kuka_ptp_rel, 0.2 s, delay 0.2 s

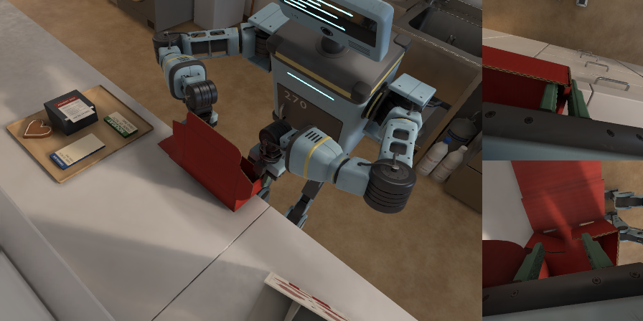R joints 101 44 -76 117 85 -99 -19, 436 -183 71, 1 0 -100, -100 0 -1, 60. L joints 120 22 -103 117 92 -76 94, 376 40 43, 0 -3 -100, 1 100 -3, 16. Torso joints 443. Base. Camera 991 341 890, -56 -35 -75, -65 75 13

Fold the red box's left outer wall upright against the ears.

R: GRIP(60.0)
L: PTP_REL {A1 0.01, A2 -0.18, A3 -0.02, A4 -0.20, A5 0.12, A6 -0.17, A7 -0.09}
L: GRIP(4.8)
